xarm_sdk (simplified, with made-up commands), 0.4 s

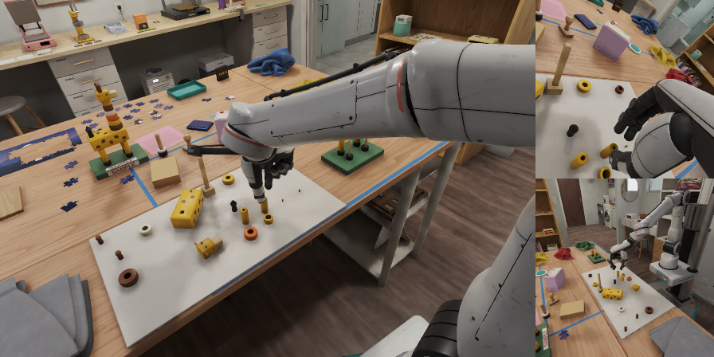R 563 34 87, 4 -2 -100, 80 -60 4, 27, tips 22 42 177, 34 91 179, 9 90 178, -14 57 93, -31 55 84. Base. Camera 36 286 586, 69 -36 -63, -50 -86 -7
arm.set_servo_cartesian([563.0, 34.0, 86.8, 177.7, -0.5, 52.8])
arm.set_gripper_position(168)
arm.move_thumb(21.6, 42.4, 176.8)
arm.move_index(33.8, 91.1, 178.7)
arm.move_middle(9.1, 90.4, 178.3)
arm.move_ring(-13.9, 56.9, 93.5)
arm.move_little(-30.6, 55.3, 84.3)
base.move(0.0, 0.0, 0.0)

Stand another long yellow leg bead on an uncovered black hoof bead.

arm.set_servo_cartesian([563.1, 32.3, 69.5, 178.3, -0.4, 52.8])
arm.set_gripper_position(170)
arm.move_thumb(21.6, 41.6, 176.8)
arm.move_ring(-13.9, 56.9, 93.6)
arm.move_little(-30.4, 55.2, 84.2)
base.move(0.1, 0.0, 0.0)
